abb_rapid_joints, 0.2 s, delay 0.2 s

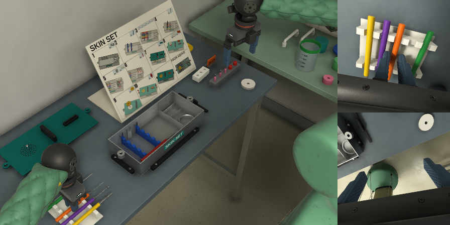R joints 100 65 -89 115 98 -97 51, 678 -353 240, 0 0 -100, 0 -100 0, 110. L joints 76 67 -82 123 -98 88 -23, 625 336 46, 0 0 -100, 98 19 0, 17. Torso joints 643. Camera -65 519 1099, 56 -43 -71, -60 -80 1
T_ROB_R: MoveAbsJ [100.5,64.7,-88.9,115.3,98.4,-97.4,51.2], vmax, fine, tool0;
T_ROB_R: g_MoveTo 110.0;
T_ROB_L: MoveAbsJ [75.6,67.3,-82.2,123.4,-98.0,88.3,-23.0], vmax, fine, tool0;
T_ROB_L: g_MoveTo 16.5;
Set_torso [643.1];

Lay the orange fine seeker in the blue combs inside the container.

T_ROB_L: MoveAbsJ [75.0,67.3,-82.5,123.2,-98.7,87.7,-23.1], vmax, fine, tool0;
